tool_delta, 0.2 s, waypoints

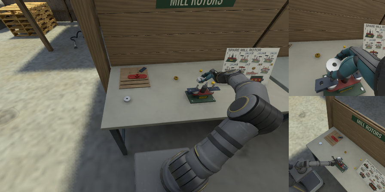R 388 489 583, -53 79 31, 52 1 85, 43, tips 12 11 105, 18 66 105, 4 67 106. Base. Head -6 49. Camera 670, 0 75 66, 100 0 0

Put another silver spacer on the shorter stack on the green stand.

R449544464487500517485t503536489i499477495m500487497 B500500500 E499500
